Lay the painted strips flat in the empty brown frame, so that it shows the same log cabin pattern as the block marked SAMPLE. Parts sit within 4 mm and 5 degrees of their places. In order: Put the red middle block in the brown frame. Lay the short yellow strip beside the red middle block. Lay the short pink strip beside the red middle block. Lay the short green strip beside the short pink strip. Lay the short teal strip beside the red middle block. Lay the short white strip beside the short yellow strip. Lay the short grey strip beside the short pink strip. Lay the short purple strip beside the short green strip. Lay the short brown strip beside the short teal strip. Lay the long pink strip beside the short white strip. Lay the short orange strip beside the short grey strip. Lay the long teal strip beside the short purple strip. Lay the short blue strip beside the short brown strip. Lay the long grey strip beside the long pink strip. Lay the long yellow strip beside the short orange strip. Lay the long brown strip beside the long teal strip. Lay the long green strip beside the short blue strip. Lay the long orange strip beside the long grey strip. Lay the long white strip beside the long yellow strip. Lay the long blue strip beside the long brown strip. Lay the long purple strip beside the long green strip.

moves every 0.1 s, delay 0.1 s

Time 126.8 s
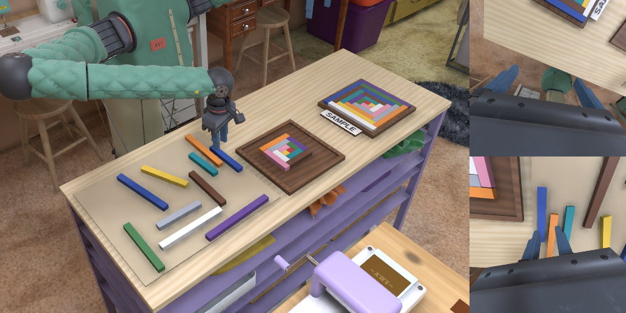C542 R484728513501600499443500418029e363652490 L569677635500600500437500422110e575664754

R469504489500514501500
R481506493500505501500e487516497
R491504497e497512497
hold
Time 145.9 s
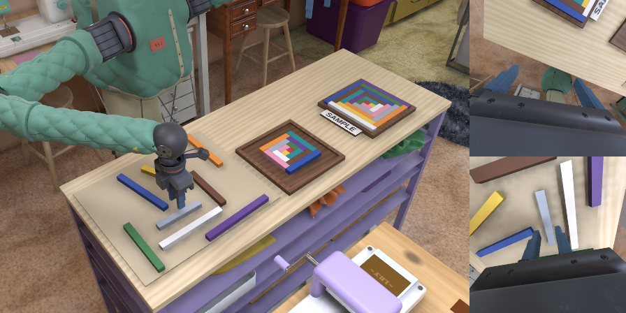C542 R460730457500600500564500423029e337675489 L569677635500600500437500422110e575664754

hold
hold
R500509501
R500519502
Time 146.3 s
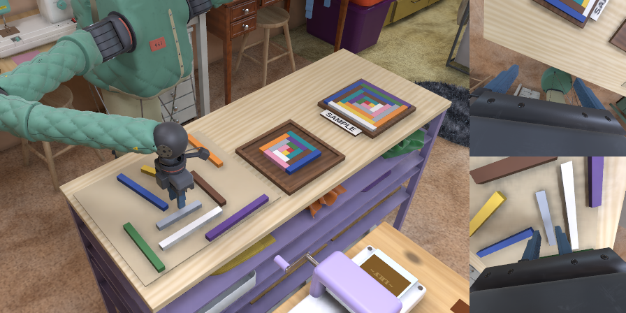C542 R460731457500600500564500423029e337675489 L569677635500600500437500422110e575664754

R500522502
R500518501
R499513501
R499509501
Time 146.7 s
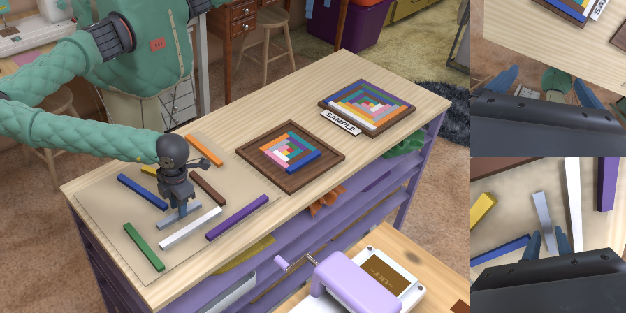C542 R460740457500600500564500423029e337678489 L569677635500600500437500422110e575664754

R500504501
hold
R500499502
R500498502500501500488
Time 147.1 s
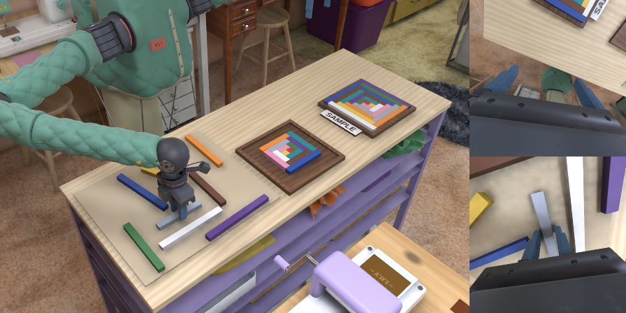C542 R460743457500600500564500423029e337679489 L569677635500600500437500422110e575664754

Re508497498
R500498501
hold
R499497501
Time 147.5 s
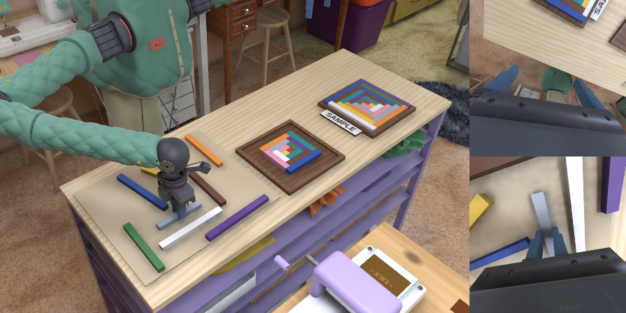C542 R460743457500600500563500422019e337679489 L569677635500600500437500422110e575664754

R499489501
R500481501
R500478502
R500479502
